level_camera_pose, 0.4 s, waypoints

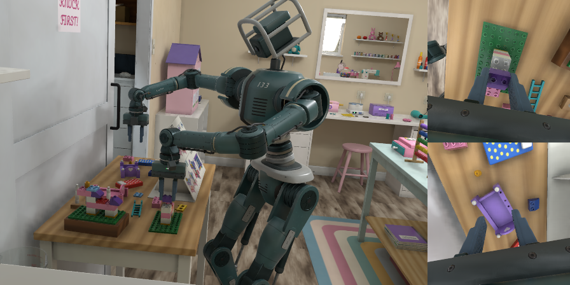R -329 485 1894, 1 100 1, 100 0 -5, 42. L -118 539 1342, 0 100 -6, -100 0 4, 31. Base. Camera 638, 2 24 97, 100 -8 0
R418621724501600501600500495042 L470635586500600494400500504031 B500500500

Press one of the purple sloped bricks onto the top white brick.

L470636586500600494400500505001
